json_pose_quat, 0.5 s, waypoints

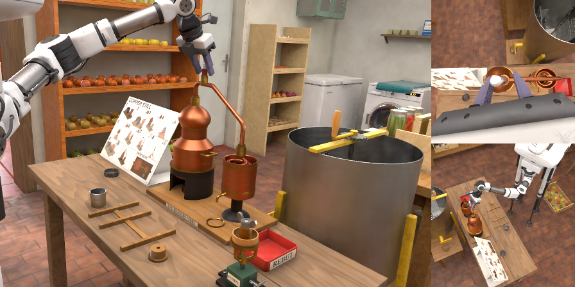R 893 -221 451, 48 -18 -86, -36 -93 0, 42. Base. Camera -240 -615 567, 92 28 -28, 31 -95 6
{"arm": {"position": [0.893, -0.221, 0.451], "rotation": [0.047, 0.948, -0.176, 0.260], "gripper": 0.042}, "base": [0.000, 0.000, 0.000]}

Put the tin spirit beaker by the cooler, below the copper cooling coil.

{"arm": {"position": [0.880, -0.214, 0.469], "rotation": [0.046, 0.947, -0.177, 0.265], "gripper": 0.084}}
